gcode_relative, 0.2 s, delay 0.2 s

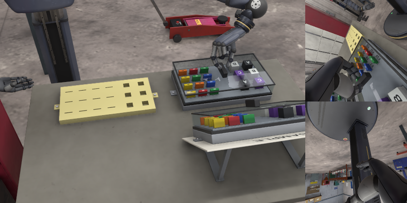R 60 -171 684, 5 98 20, -58 19 -80, 96, tips 15 -12 123, 21 106 124, 4 106 125, -13 107 122, -28 104 102. L 525 583 973, 42 -9 -90, 15 99 -3, 17, tips 15 -28 124, 23 -61 125, 6 -60 126, -10 -43 56, -22 -42 51. Base. Camera 1305 79 1666, -68 21 -70, 29 96 0

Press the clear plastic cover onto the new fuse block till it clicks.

T2 G91 G1 X-13.3 Y0.5 Z41.4 A0.0 B0.0 C0.0 S70.5
T2 M100 (thumb) 0.5 16.7 1.1
T2 M100 (index) 0.1 -17.1 0.4
T2 M100 (middle) 0.0 -16.1 -0.1
T2 M100 (ring) 0.1 0.5 3.7
T2 M100 (little) 0.4 0.6 2.4
